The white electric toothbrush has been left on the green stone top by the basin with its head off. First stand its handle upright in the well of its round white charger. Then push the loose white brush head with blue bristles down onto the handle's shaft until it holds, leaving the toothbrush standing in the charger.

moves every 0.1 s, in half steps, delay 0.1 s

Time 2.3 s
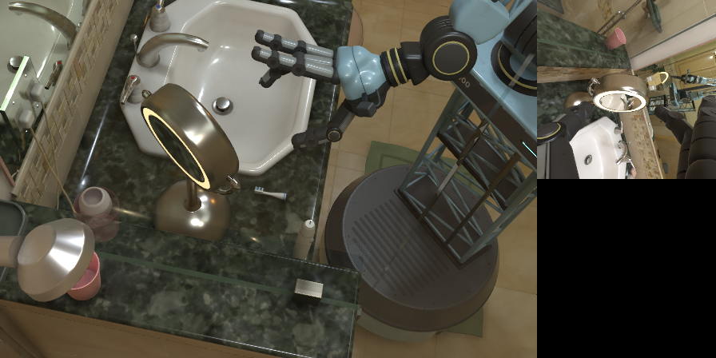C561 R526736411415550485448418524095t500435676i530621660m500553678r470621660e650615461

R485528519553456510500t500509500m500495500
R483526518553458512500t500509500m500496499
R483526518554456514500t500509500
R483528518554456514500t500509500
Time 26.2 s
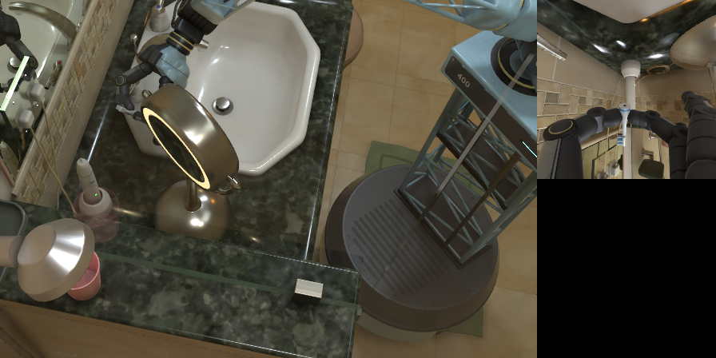C561 R445812452450546427581496442006t500482657i530598675m500511660r470598675e541693464

R417454439471480517500
R444452431466486520500
R470448424463492521500
R496450420463498521500
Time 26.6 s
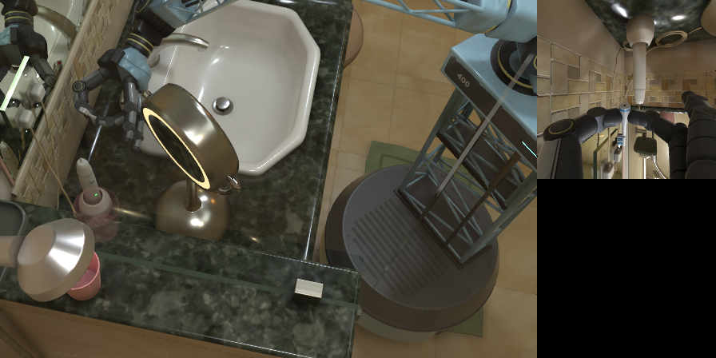C561 R430802440456524413589496454006t500482657i530598675m500511660r470598675e537705469

R506450421466500520500
R508462430471500515500
R502474438478500513500
R491488446486500507500
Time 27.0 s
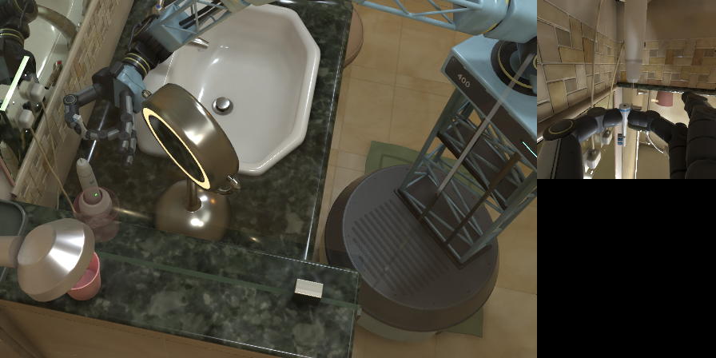C561 R431793425455500411589497455006t500482657i530598675m500511660r470598675e537707468

R486498453
R488502468
R494504484
R497502495
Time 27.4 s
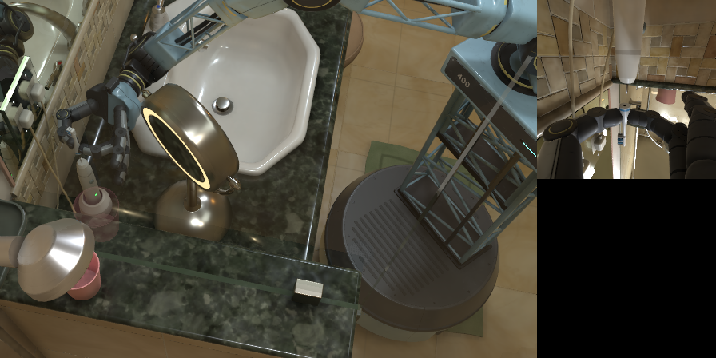C561 R428792417455495411590497455006t500482657i530598675m500511660r470598675e536710466

hold
hold
hold
hold
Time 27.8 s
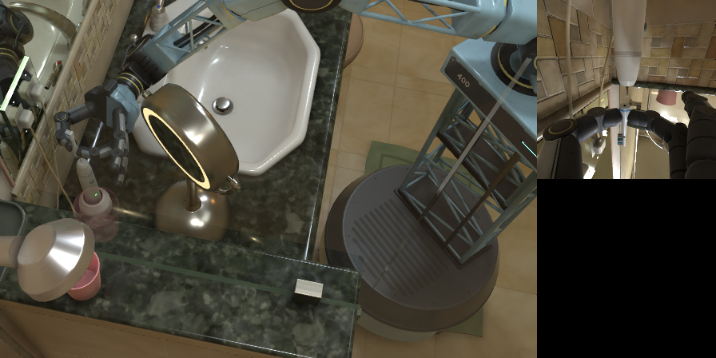C561 R428793417455495411589497455006t500482657i530598675m500511660r470598675e536710466

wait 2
R502504499
R502508499
R502512499
R502512501
R504512501
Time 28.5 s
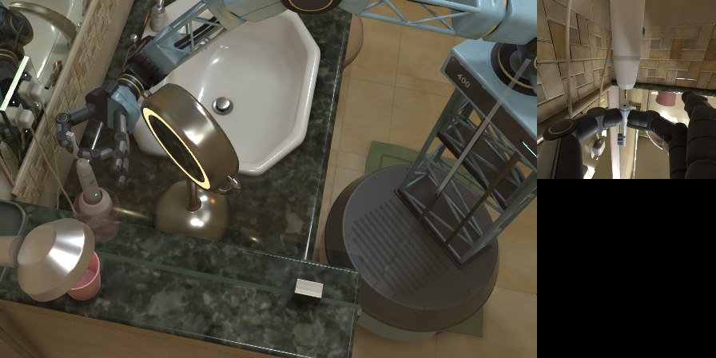C561 R428794416455495411589497455006t500482657i530598675m500511660r470598675e536712466

R504510501t500505498i500499500m500490494r500499500
R504508501
R503506503
R503504505i500498501r500498501
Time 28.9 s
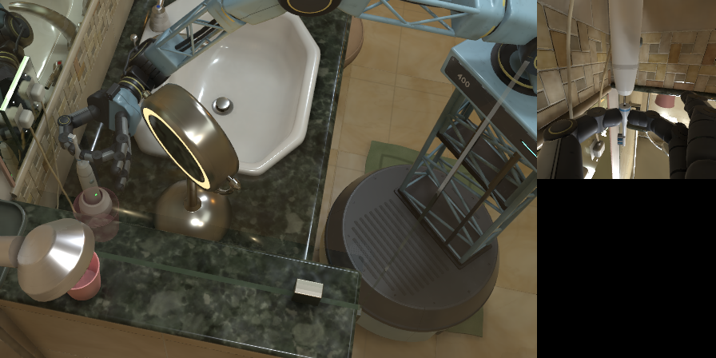C561 R429796417455495411589497455006t500482657i530597676m500511660r470597675e535713466

R503504505
R503504505
R503504505
R501506502
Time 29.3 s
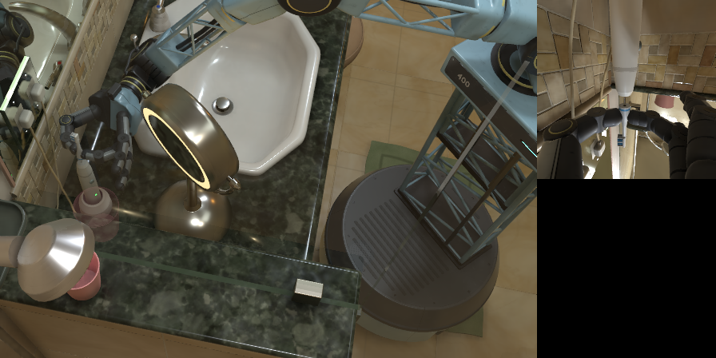C561 R429797418455495411589497455006t500482657i530595676m500511660r470595676e535713466

R501506498
hold
R499502498
hold
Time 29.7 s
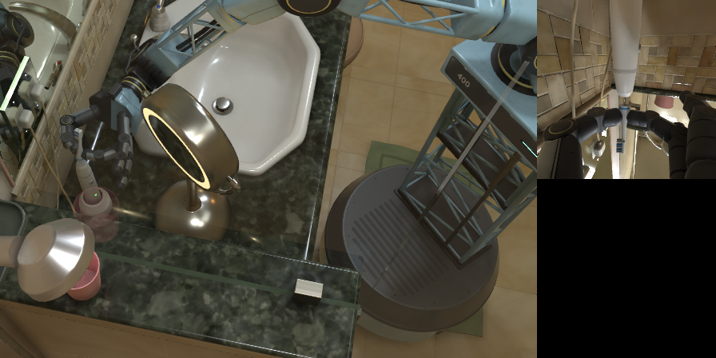C561 R429797418455495411590497455006t500482657i530595676m500510659r470595676e535713466

hold
hold
R501498498504500499500
R501492498507500496500
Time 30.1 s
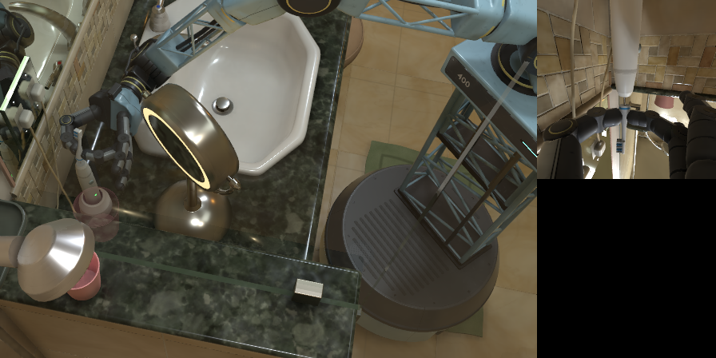C561 R429797418455495411589497455006t500482657i530595676m500510659r470595676e535713466

R501488496514500493500
R499488496521500491500
R497490495526500488500
R497496495526498488500
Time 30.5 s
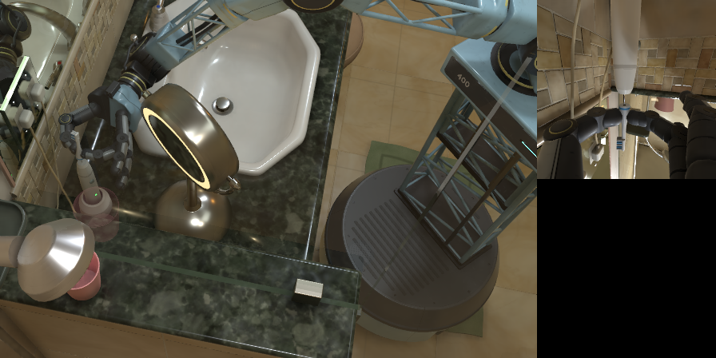C561 R429796417455507411589498455005t500482657i530595676m500510659r470595676e537705462

R499498496521500489500
R499498496517500492500
R501498498
hold
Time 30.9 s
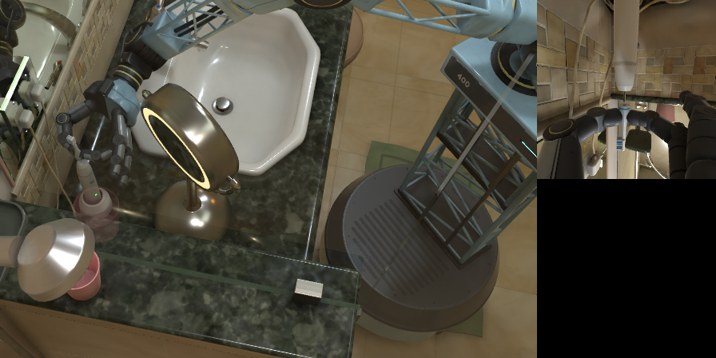C561 R429796417457522413589498455005t500482657i530595676m500510659r470595676e539699458

hold
hold
hold
hold
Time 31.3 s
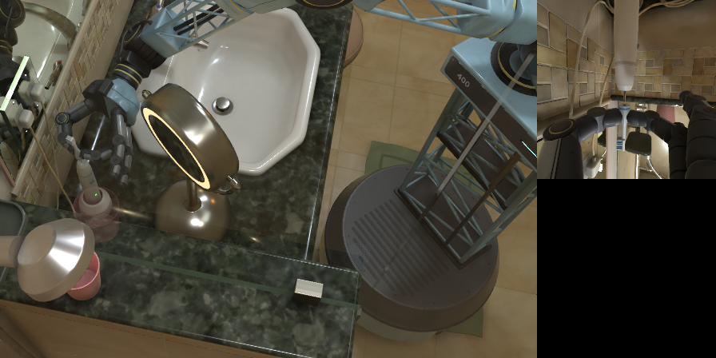C561 R429796417457522413589498455005t500482657i530595676m500510659r470595676e539699458

hold
R500502500496500501500
R502502501491500504500
R501506504488500505500
R501504504490500506500
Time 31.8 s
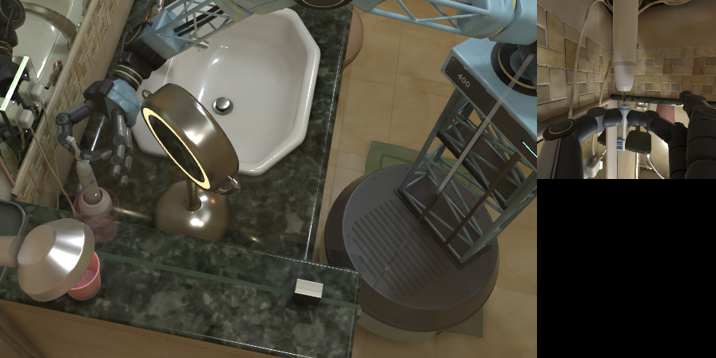C561 R429796417456518412589498455005t500482657i530595676m500510659r470595676e538701459

R501504504493500504500
R502502501
hold
R500504500t500506498m500492496r500499500
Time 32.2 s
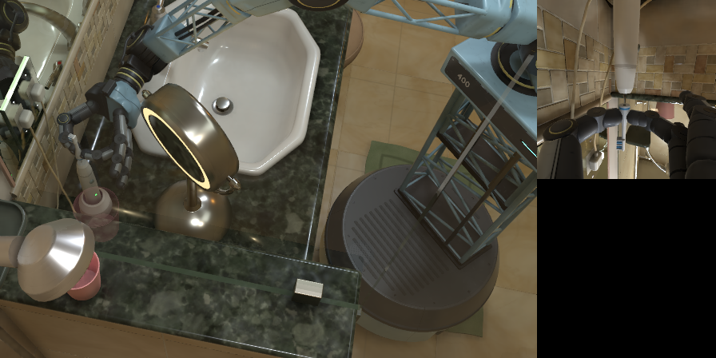C561 R429797417456514411589498455005t500482657i530595676m500510659r470595676e538704461

hold
R500504500
R502502501
R502504501
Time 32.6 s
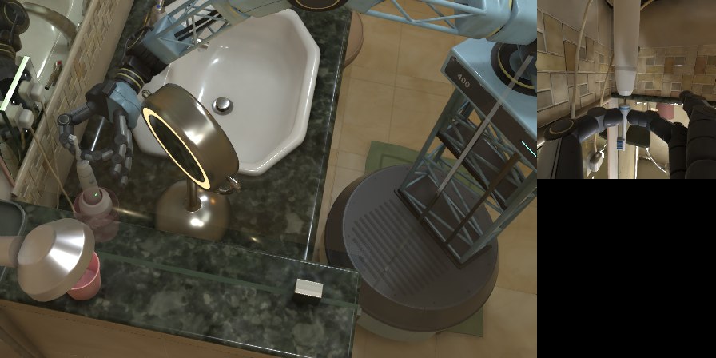C561 R429797417456514411589498455005t500482658i530595676m500510659r470594677e538704461

hold
hold
hold
hold
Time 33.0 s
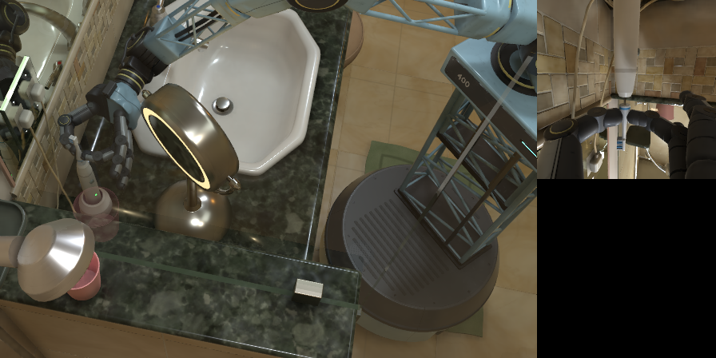C561 R429798417456514411589498455005t500482658i530595676m500511659r470594677e537705461

hold
R501506498t500510494i500503498m500485491r500504498
R500512500t500516491m500477485
R500516500t500517490i500502499m500475483r500502499
R500520500i500499500m500474482r500499500
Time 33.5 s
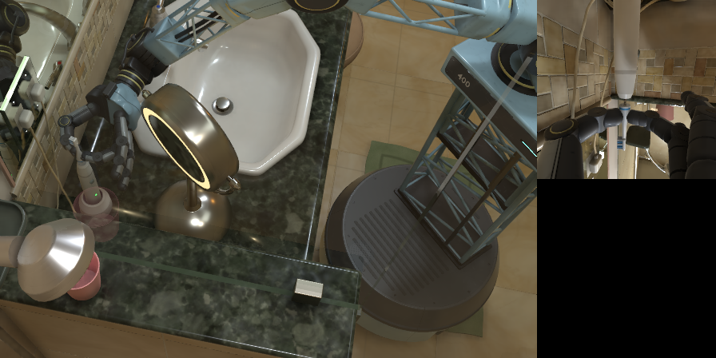C561 R429799417456513411589498455004t500483658i530597675m500511660r470597675e537706461

R502524501t500517489i500498501r500498501
R500524500
R502526501i500499501
R500530500
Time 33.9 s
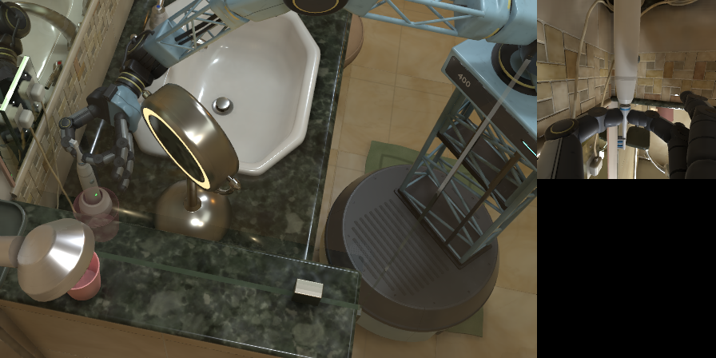C561 R429801417456513411590498455004t500483658i530596676m500510660r470595676e537708461

R500528500
hold
hold
hold
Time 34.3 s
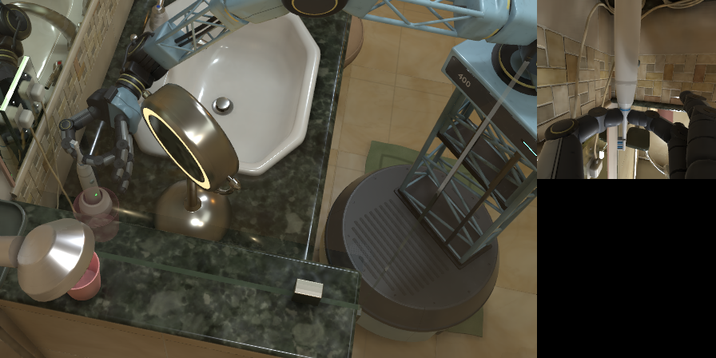C561 R429802417456513411590499455004t500483658i530595676m500511660r470595676e536709461

hold
R502512501
R502504501
R502498501
R500492500501500498500
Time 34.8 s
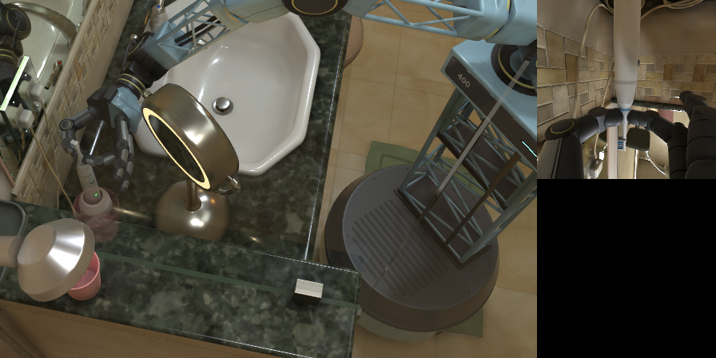C561 R429802417456514411589498455004t500483658i530595676m500510660r470595676e537708461

R500490500
hold
hold
hold
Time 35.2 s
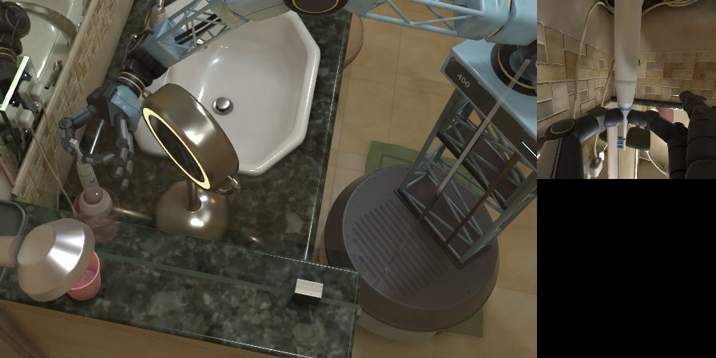C561 R429800417456514411589498455004t500483658i530595676m500510660r470595676e537707461

hold
hold
hold
hold
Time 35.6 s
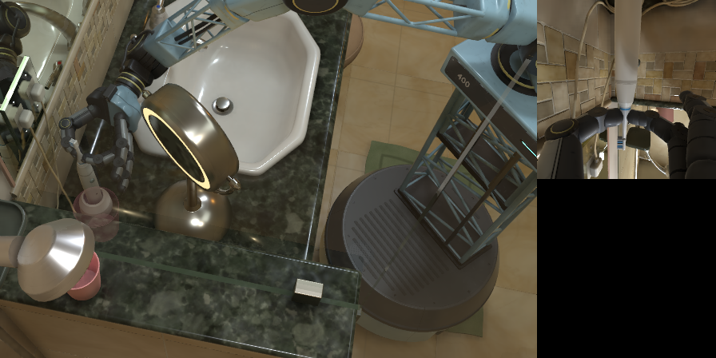C561 R429800417456514411589498455004t500483658i530595676m500510660r470595676e537707461

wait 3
R500504500
R502508501
hold
Rt500513493m500479487
R500500500t500505498m500492496
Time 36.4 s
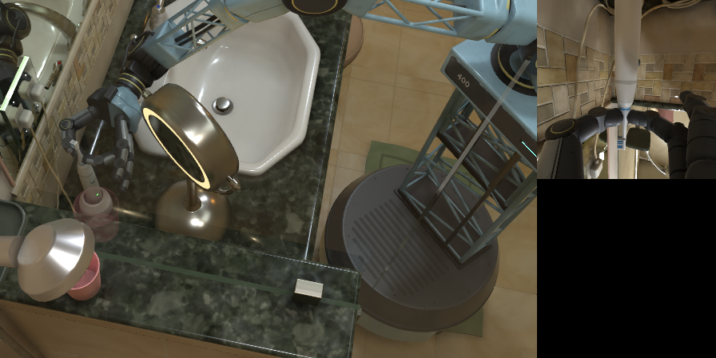C561 R429801417456514411589498455004t500483658i530595676m500510660r470595676e537707461

Rt500499500m500499500
Rm500501500
Rt500499499
Rt500499499m500501499
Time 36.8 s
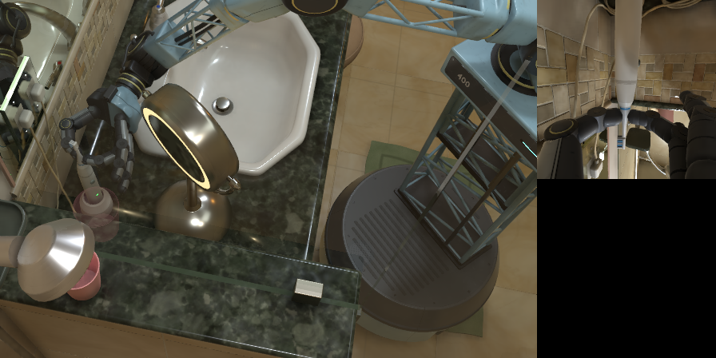C561 R429801417456514411589498455007t500481658i530595676m500512661r470595676e537707461

Rt500497499m500503499
Rt500493500i500510495m500509499r500510495
Rt500490500i500517491m500512500r500517491
Ri500517490m500511500r500517490
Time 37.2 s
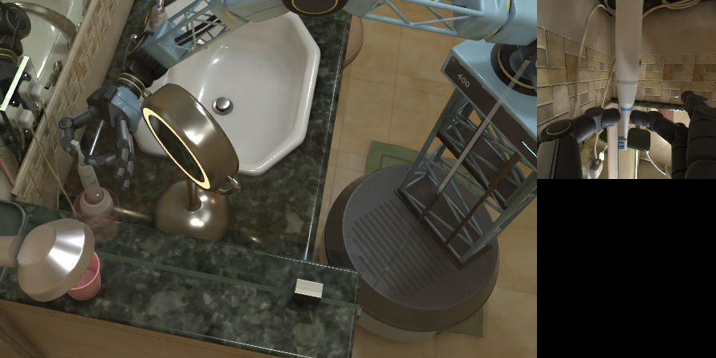C561 R429802417456514411589498455021t500476657i530604672m500520660r470604672e537707461

Rt500496500i500515490r500516489
Ri500511491m500502500r500513490
Ri500510491r500510492
Ri500505496r500506495
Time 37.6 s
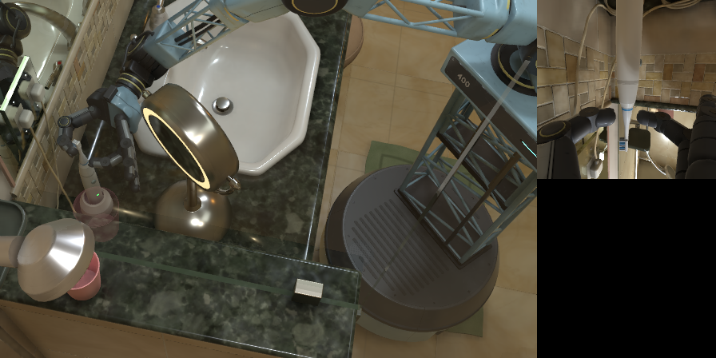C561 R429801417456514411589498455031t500472657i530618663m500525660r470621660e537707461

R501500502i500503497
R511502521503500505500i500503497
R518506542506500510500i500505496r500501499
R514512564512502509500i500507494
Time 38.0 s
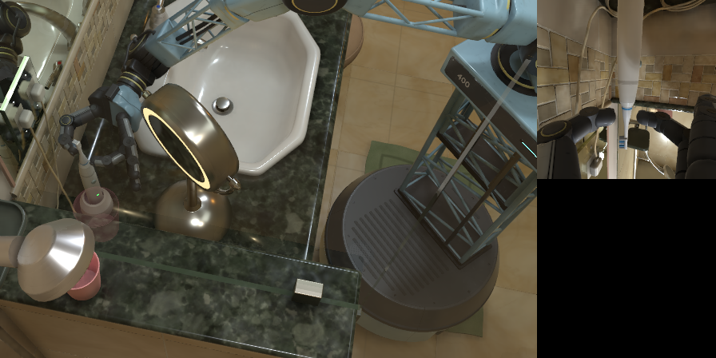C561 R431802421456514412589501455030t500472657i530617663m500525660r470624658e537706462

R501516575517504505500
R491522589525506498500i500505496
R491522597529506493500
R507512605526502488500
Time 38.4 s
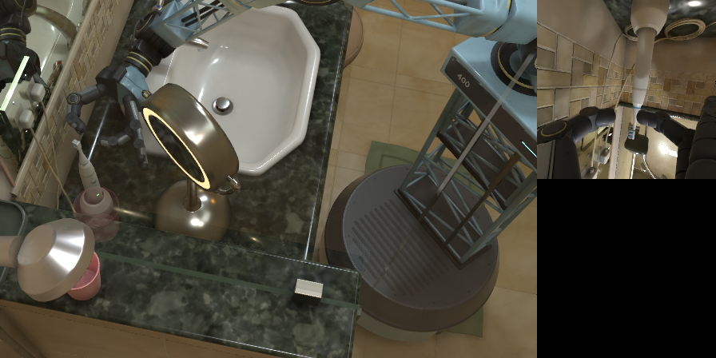C561 R430806438453527416588509453030t500472657i530624658m500525660r470624657e537704465

R524500604521500483500
R539490597515498481500
R544486586513498481500
R539488570510496484500
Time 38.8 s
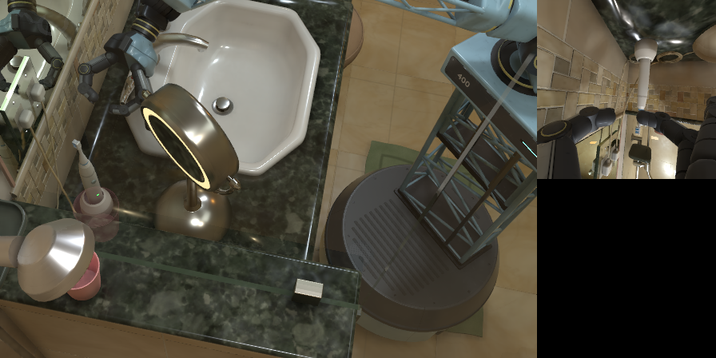C561 R437806458457542420589504454030t500472657i530625657m500525660r470624657e539698469

R530490551507496487500
R516496527
hold
hold
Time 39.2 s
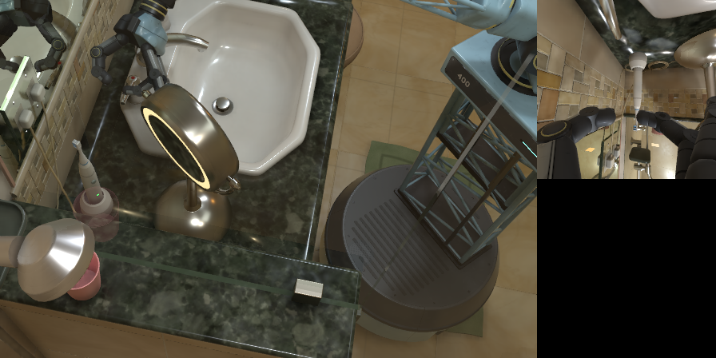C561 R441804465461547421590500456030t500472657i530625657m500525660r470624657e540696471

hold
hold
hold
hold
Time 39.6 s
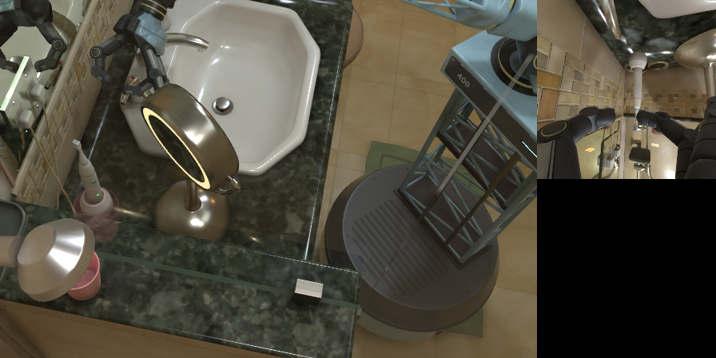C561 R441804465461547421590500456030t500472657i530625657m500525660r470624657e540696471

hold
hold
hold
hold
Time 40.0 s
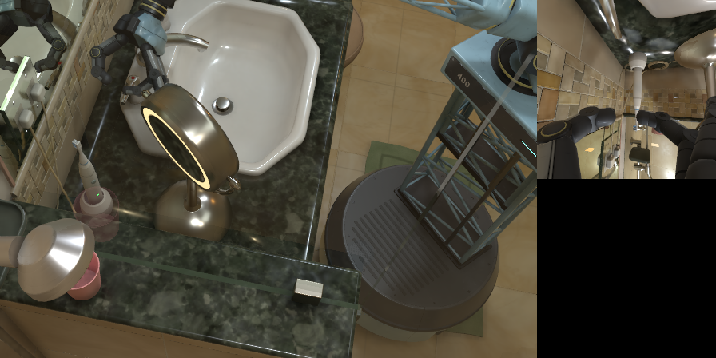C561 R441804465461547421590500456030t500472657i530625657m500525660r470624657e540696471

done
